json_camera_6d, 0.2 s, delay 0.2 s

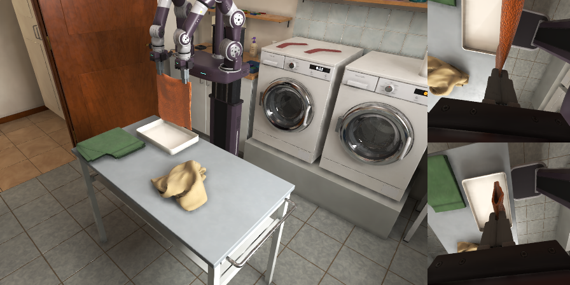R -308 -406 1667, -2 84 54, 66 -39 64, 4. L -154 -332 1555, -1 84 54, 66 -40 64, 4. Base. Camera 1727, 2 -84 -54
{"right": {"position": [-0.308, -0.406, 1.667], "rotation": [-0.747, -0.368, 0.553, 0.664, -0.391, 0.637], "gripper": 0.004}, "left": {"position": [-0.154, -0.332, 1.555], "rotation": [-0.749, -0.359, 0.556, 0.662, -0.397, 0.636], "gripper": 0.004}, "base": [0.000, 0.000, 0.000]}

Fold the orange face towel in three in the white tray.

{"right": {"position": [-0.306, -0.387, 1.683], "rotation": [-0.748, -0.368, 0.552, 0.664, -0.393, 0.637], "gripper": 0.000}, "left": {"position": [-0.151, -0.313, 1.571], "rotation": [-0.750, -0.359, 0.556, 0.661, -0.397, 0.636], "gripper": 0.000}, "base": [0.000, 0.000, 0.000]}
